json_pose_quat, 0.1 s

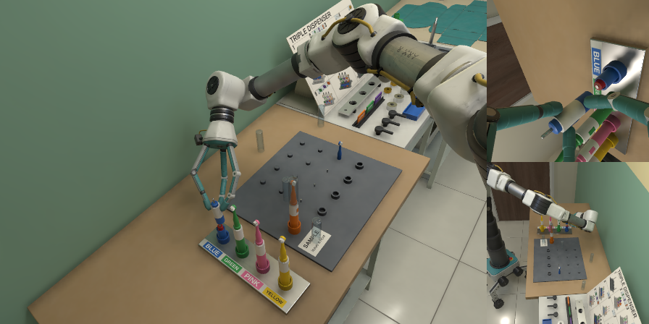R 423 -495 980, 13 79 -60, -91 -15 -39, 29, tips 0 -14 199, 24 14 200, -18 12 199. Base. Camera 283 50 1610, 8 -74 -67, -99 0 -11
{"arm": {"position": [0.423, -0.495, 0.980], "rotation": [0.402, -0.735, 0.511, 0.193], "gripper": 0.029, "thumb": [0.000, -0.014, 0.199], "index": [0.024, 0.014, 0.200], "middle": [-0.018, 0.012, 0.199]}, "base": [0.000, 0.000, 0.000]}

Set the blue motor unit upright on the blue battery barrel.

{"arm": {"position": [0.424, -0.494, 0.975], "rotation": [0.410, -0.732, 0.509, 0.192], "gripper": 0.015, "thumb": [0.000, -0.010, 0.198], "middle": [-0.014, 0.008, 0.198]}}
